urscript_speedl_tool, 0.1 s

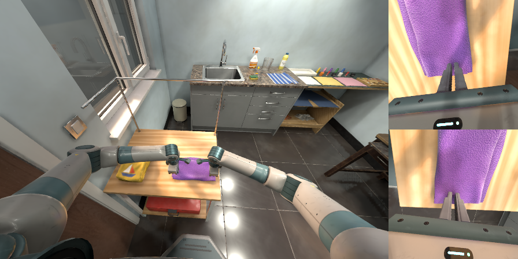R 111 798 399, 1 99 14, 7 -14 99, 9. L -114 799 411, 1 99 13, -7 13 -99, 8. Base. Head 4 45. Camera 1628, 0 71 70, 100 0 0

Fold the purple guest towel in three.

speedl(in_tool([0.000, 0.000, 0.000, 0.00, 0.00, 0.00]), a=5) # right
rq_move(236) # right
speedl(in_tool([-0.003, -0.002, 0.003, 0.00, 0.00, 0.00]), a=5) # left
rq_move(237) # left
set_base([0.000, 0.000, 0.00])
set_head([0.00, 0.00])
